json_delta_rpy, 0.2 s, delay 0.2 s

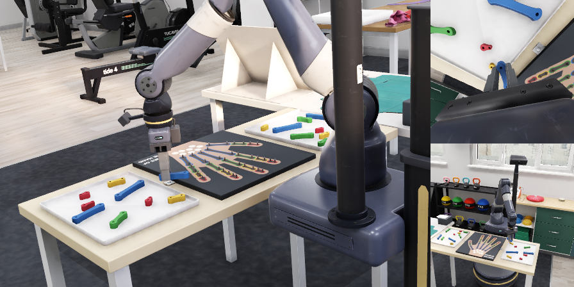R 403 265 867, -1 1 -100, 80 -60 -1, 18. Base. Camera -728 968 1375, 75 -57 -32, -63 -77 -10

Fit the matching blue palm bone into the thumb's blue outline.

{"arm": {"position": {"x": 27.4, "y": -39.1, "z": 0.6}, "rotation": {"roll": 0.2, "pitch": 0.2, "yaw": -0.9}, "grip": 0.00}}
